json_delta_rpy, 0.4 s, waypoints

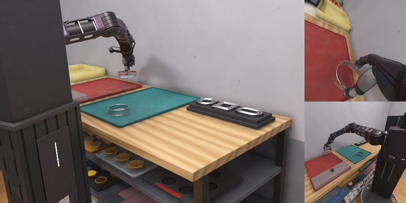R 68 -742 95, 0 0 -100, 53 -85 0, 64, tips 12 1 104, 20 77 105, 5 77 105, -8 33 51, -18 33 46. Base. Camera -930 628 428, 50 -81 -29, -86 -51 -5

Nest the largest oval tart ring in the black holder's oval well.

{"arm": {"position": {"x": -19.9, "y": 5.0, "z": 4.6}, "rotation": {"roll": 0.1, "pitch": -0.1, "yaw": -15.6}, "grip": 0.60, "thumb": {"thumb_x": 0.2, "thumb_y": 12.6, "thumb_z": 0.2}, "index": {"index_x": 0.2, "index_y": -5.7, "index_z": 1.1}, "middle": {"middle_x": 0.0, "middle_y": -6.8, "middle_z": -0.3}, "ring": {"ring_x": 0.1, "ring_y": 0.9, "ring_z": -3.1}, "little": {"little_x": -0.1, "little_y": 1.0, "little_z": -2.0}}, "base": {"forward": 0.0, "left": 0.1, "turn_left": 0.0}}
